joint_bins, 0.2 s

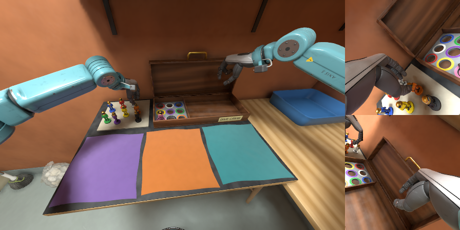R joints 102 56 -74 92 -95 52 -172, 643 -246 199, 26 15 -95, 83 48 30, 11, tips 15 28 124, 16 65 125, 7 44 74. L joints 98 36 -81 91 57 -67 48, 653 154 99, 8 -2 -100, -98 17 -9, 26, tips 15 -26 124, 21 -68 125, 4 -68 125. Torso joints 227. Base. Head -3 43. Camera 185 -4 426, 73 -4 -68, -5 -100 0

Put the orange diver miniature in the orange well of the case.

128 128 128 128 128 128 128 29 128 128 128 128 128 128 128 128 128 127 129 128 128 128 129 127 71 128 128 128 128 128 128 128 128 128 128 128 128 128 128 128
